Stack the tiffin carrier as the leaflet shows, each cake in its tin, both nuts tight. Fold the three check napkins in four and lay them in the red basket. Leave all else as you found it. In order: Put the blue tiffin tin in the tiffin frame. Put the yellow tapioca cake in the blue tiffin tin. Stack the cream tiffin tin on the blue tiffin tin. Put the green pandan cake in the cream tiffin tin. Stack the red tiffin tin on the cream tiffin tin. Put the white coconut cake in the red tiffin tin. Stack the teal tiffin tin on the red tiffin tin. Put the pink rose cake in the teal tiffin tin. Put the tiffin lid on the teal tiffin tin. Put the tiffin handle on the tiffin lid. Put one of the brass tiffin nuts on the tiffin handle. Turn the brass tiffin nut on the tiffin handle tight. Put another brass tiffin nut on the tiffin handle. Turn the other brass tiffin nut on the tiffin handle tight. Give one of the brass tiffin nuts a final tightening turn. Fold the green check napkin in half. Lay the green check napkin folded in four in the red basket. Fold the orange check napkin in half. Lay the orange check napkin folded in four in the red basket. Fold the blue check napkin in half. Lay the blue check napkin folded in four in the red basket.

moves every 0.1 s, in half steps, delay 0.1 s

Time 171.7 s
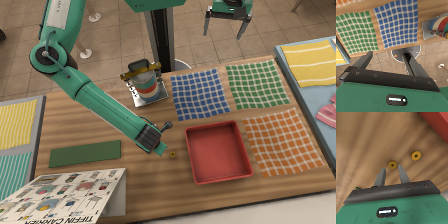C569 R474682275500600500580500440037e406594329 L541612367500600500403500523110e628575395

R500528502
R498526500
R498522502498500500500
R498514502
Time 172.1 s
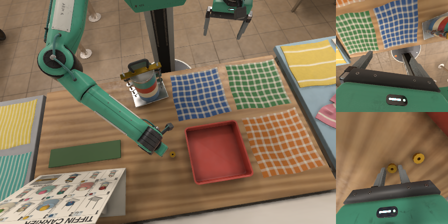C569 R474689275500600500580500440037e408597329 L541612366500600500403500523110e628575395

R498508502
hold
R500500502
hold
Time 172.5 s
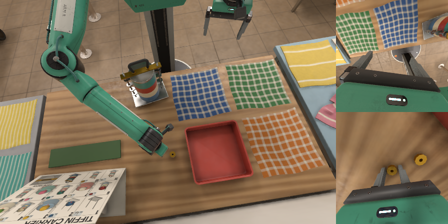C569 R474690275500600500580500440037e408598329 L541612367500600500403500523110e628575395

hold
R498498502500500500496
hold
R498498502500500500496
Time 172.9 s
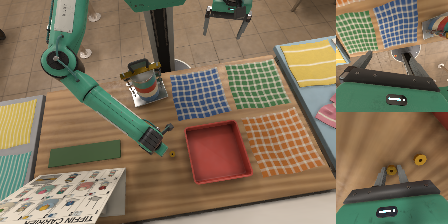C569 R474690275500600500580500440033e408598329 L541612367500600500403500523110e628575395

hold
R498498502500500500496
hold
R498498502500500500496
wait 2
R498484502500500500505
R498468504
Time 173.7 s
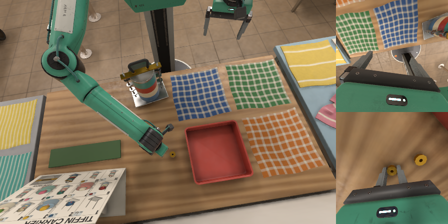C569 R474690275500600500580500440028e408598329 L541612366500600500403500523110e628575395

R498442504
R498422510
R500408520
R504410536500498500500e474444494
